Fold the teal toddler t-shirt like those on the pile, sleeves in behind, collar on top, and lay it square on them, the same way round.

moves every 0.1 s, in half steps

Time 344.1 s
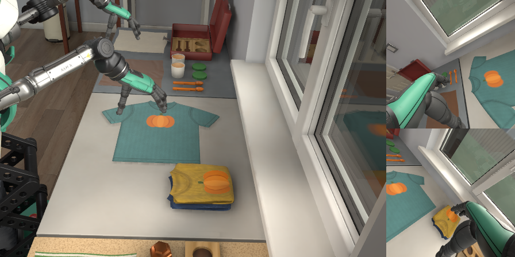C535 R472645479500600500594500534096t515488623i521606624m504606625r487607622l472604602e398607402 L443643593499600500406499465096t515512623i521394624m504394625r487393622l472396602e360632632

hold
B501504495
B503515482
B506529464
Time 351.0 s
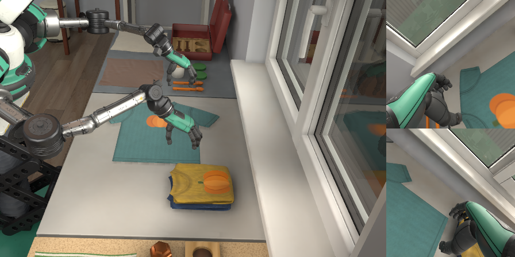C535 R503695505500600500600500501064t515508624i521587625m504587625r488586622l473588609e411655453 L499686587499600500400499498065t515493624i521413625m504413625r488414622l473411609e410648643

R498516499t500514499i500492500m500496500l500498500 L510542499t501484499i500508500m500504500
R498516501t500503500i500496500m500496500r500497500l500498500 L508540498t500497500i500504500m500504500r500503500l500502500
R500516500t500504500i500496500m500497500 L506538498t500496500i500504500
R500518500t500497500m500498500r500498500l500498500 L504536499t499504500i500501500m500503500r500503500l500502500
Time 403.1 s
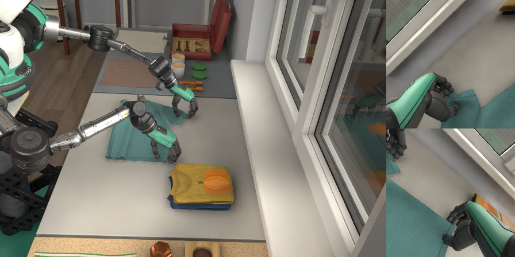C535 R489711505497600500600503502032t515523624i521570626m504570626r488570622l472572609e404661446 L503712572498600500400498508031t515475624i521429625m504430625r487429622l472428609e415660629

R494506500t501512498i500493499m500496499r500494500 L494504502t501487497i500507499m500504499
R491506498t501511498l500497500 L494504500t502484496i500509498m500505499
Rt501512496i500493498m500496499r500498500l500498500 L496504501t501486496i500507498m500505499r500503500l500502500
R493504498t501511496i500493498m500495499r500497500l500497500 L496502501i500505499m500504499r500503500l500503500
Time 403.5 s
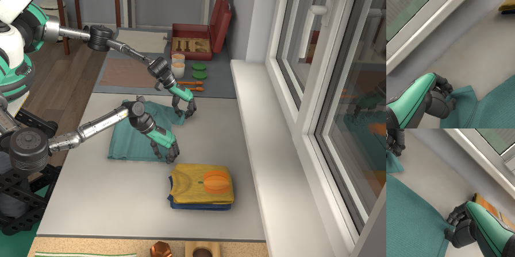C535 R488711505497600500600503502011t516538621i521563624m504565624r488564622l473566609e403661445 L502713572498600500400498508008t516459620i521439623m504435624r487436622l472433609e414660630

R494504500t500508498i500494499 L496500501r500503500
R494502500l500498500 L494500500t500497500i500503500m500503500r500503500l501503500
R494500500t500503500i500497500m500498500r500498500l500498500 L494500500t500497500m500503500
R494502500t500503499i500496499m500497500r500497500l500497500 L494500500i500503500r500502500l500502500
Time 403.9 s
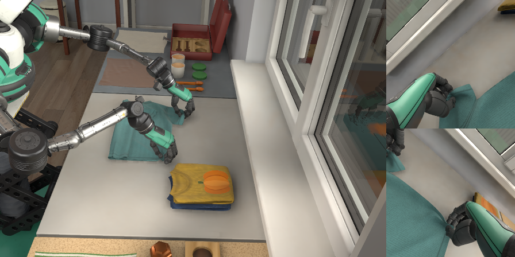C535 R486712505497600500600503502002t516543620i521559624m504561624r488561622l473563609e403661445 L501713572498600500400498508003t516457620i521440624m504438624r487439622l473437609e414660631

R494502500t500504499i500496499r500497500l500497500 L494500500t500496499i500504499m500503500r500503500l500503500
R492502500i500495499m500497500r500497500l500497500 L494500500t500496499i499505499m500503500
Lt500495499r500502500l500503500
Rt500504499 Li500505499m500503500r500502500
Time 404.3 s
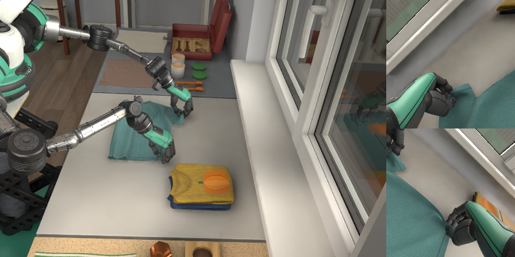C535 R485712505497600500600503501001t517543621i521558624m504559624r488557622l473559609e402661444 L500713572498600500400498508001t516456621i520441624m504441624r487442622l472440609e413661631

Rt500505499i500494499m500498500r500499500l500498500 Lt501494498i500506498m500503499r500502500l500502500
Rt500506498r500498500 Li500507498r500502500l500502500
Rm500497499 L498502501t500493497r500502500
Rt500507498i499493498m500497499r500498500l500498500
Lm500502500
Rt500508497m500497499 Lt500494498
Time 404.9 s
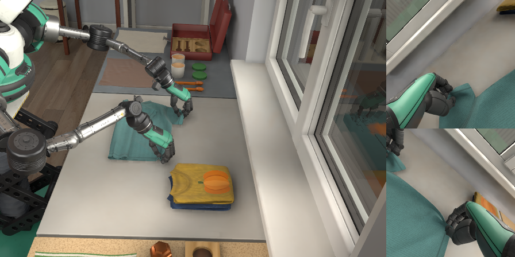C535 R485711505497600500600503501000t517543622i521558625m504558624r488555622l472556609e402661444 L500713572499600500400499508000t516456621i521441624m504442624r487445622l472442609e413661632

Ri500492498m500496499r500499500l500499500
R499504498 Lt500493498i500508498m500502499l500501500
Rr500499500 Lr500501500
Rt500509497i499491497r500499500l500499500 Lm500503499
R498504501500500500500t500510497m501497499r500499500 L500500500t500492497l500501500
R498496501499500498500 L498488499499500498500i499509498r500501500
R496490499501500496500i500491497m501496499r500499500 L496474499499498496500i499509497
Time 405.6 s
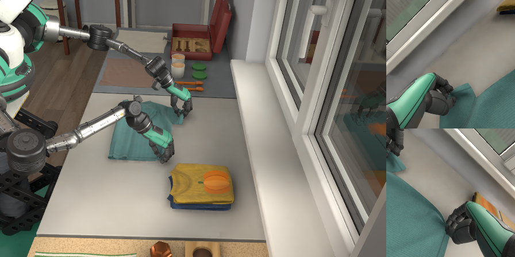C535 R485711505497600500600503501000t517543622i520558625m504557625r488553622l472555609e402661444 L500712572499600500400499507000t516456622i521441625m504444624r487446622l472444609e413660632

R496482499500500494500t500510496r500499500l500499500 L493462498r500501500l500501500
R494480502500500494500 L489460499501498496500t500490497i499509497m501503500r500501500
R496480501500500494500i500490497m500496498r500499500 L487462500501498496500
R494482502500500494500 L485464500500498494500t501490496
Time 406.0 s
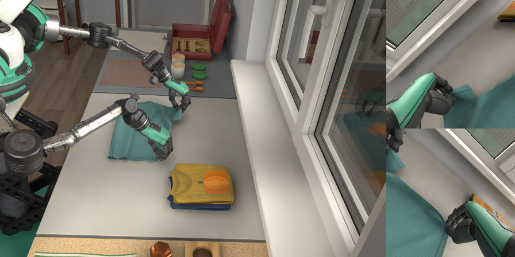C535 R484708505501600500600499501000t517543622i521558626m505556625r488552622l472554609e401660443 L498705572502600500400502506000t516456622i521441626m504444625r487447622l472445609e412659635

R492482500500500492500t500511496e492490488 L481462499500498494500t501490496i500511497m500504499r500502500l500502500
R490484501501500489500i499490496m500496498l500499500 L475462499500498492500m500504498e491486526
R487484500501500489500 L466460500499498490500e488486529
R485488500502500491500i499489496r500499500 L460464499499498490500t500488495i499511496e485490527
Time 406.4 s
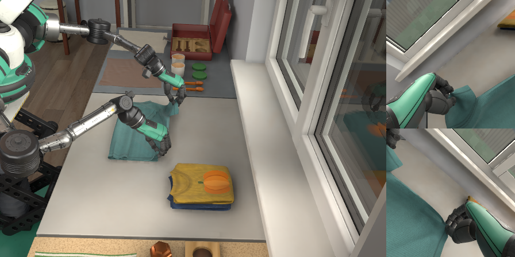C535 R483705506508600500600492501000t517543623i521558626m504555625r488552622l472553609e399659440 L494697572508600500400508504000t517456623i522442626m504445625r487449622l472446609e411656639

R485488498500500492500m500496499 L458466498500496492500e485494525
R485490498499500490500 L458474498500496492500e486496523
R485494498501500489500 L460482497500496492500
R485494500501500489500 L462486499502498491500
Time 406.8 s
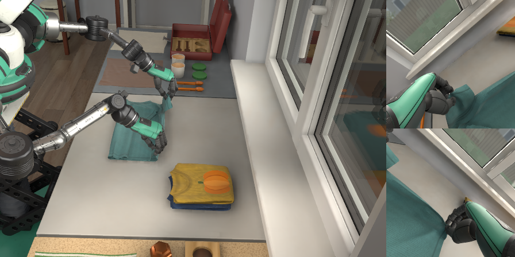C535 R480703505515599500599485501000t517543623i522558626m504554625r488551622l472553609e396659437 L486692572515599499401515502000t516456623i521442626m504445625r487449622l472447609e408656644

R484496501502500491500 L462492499502498491500
R484496501499500490500 L460494499499496490500
R483498499499500490500 L460496497499496490500
R485498498500500492500 L462496499500496492500
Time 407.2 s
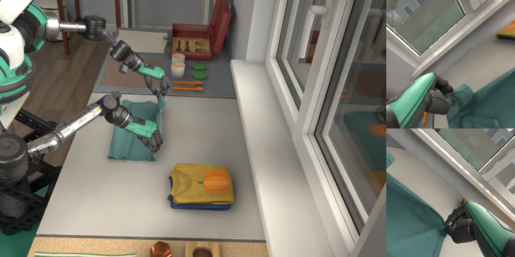C535 R477702505522598500598478501000t517543623i522558626m504554625r488551622l472553609e393659435 L478690572522598500402522499000t516456623i521442626m504445625r487449622l472447609e404657648

R489498499501500496500 L477498499
R496500501501500498500 L489500499
hold
L500500500
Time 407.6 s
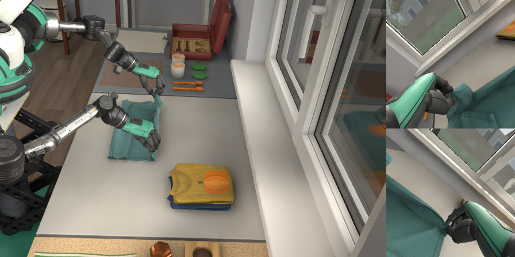C535 R476702505524597501597476501000t517543623i522558626m504554625r488551622l472553609e392660434 L475690572524597500403524498000t516456623i521442626m504445625r487449622l472447609e403657649

hold
hold
R493500498500500494500 L483504499501500496500
R487502500499500490500 L465510500501500489500
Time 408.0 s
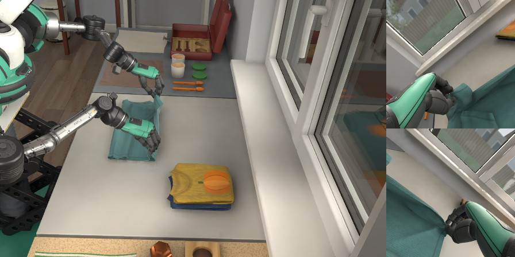C535 R476702505527596500596473501000t517543623i522558626m504554625r488551622l472553609e391660434 L474691571525597500403525499000t516456623i521442626m504445625r487449622l472447609e403657649

R483504499500500487500 L454514499500500487500
R484502501500500487500 L458514500500500487500e480506516
R485504498500500487500 L463518501501500489500e483504513
R487504500500500487500 L466518500501500489500
